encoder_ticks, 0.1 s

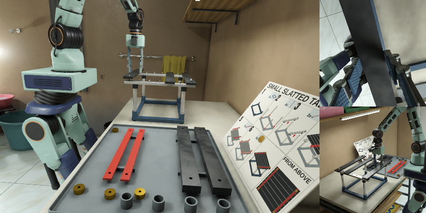R joints 20 16 67 127 -20 48 -28, 297 232 247, 0 0 -100, 100 -2 0, 46. Torso joints 418. Base. Camera 474 -890 362, -2 96 -28, 100 4 5
2270,2228,2813,3495,1820,2597,1727,46,418,0,0,2048

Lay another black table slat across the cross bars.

2250,2242,2795,3502,1799,2581,1745,35,418,0,0,2048
